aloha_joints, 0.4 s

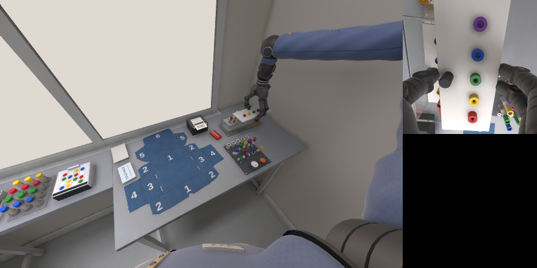R joints 116 50 -123 94 -77 16 -70, 796 -445 164, -1 0 -100, -94 -35 0, 91, tips 0 -60 177, 15 53 178, -15 54 178. Torso joints 749. Base. Camera 138 -20 668, 70 -10 -71, -14 -99 0
[2.029, 0.879, -2.138, 1.646, -1.347, 0.271, -1.214, 0.60, 0.000, -0.060, 0.177, 0.015, 0.053, 0.178, -0.015, 0.054, 0.178, 0.749, 0.000, 0.000, 0.000]

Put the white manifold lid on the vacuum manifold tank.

[1.984, 0.754, -2.110, 1.527, -1.331, 0.303, -1.158, 0.50, 0.000, -0.039, 0.175, 0.015, 0.034, 0.176, -0.015, 0.037, 0.176, 0.749, 0.000, 0.000, 0.000]
